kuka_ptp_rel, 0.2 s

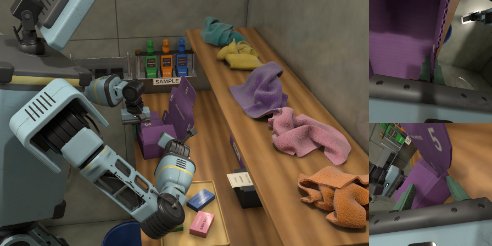R joints 49 37 -55 103 68 -22 12, 510 -44 73, 49 81 -33, 60 -58 -55, 69. L joints 64 26 -58 97 52 -100 -59, 463 133 15, 0 -1 -100, -90 43 -1, 4. Torso joints 469. Base. Camera -268 -1134 937, 52 68 -51, 80 -61 1

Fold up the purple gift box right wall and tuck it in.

R: PTP_REL {A1 -6.81, A2 -5.29, A3 7.58, A4 3.14, A5 -18.77, A6 -7.54, A7 8.44}
R: GRIP(69.5)
L: PTP_REL {A1 0.07, A2 -0.03, A3 0.02, A4 -0.12, A5 0.03, A6 0.00, A7 -0.08}
L: GRIP(0.0)
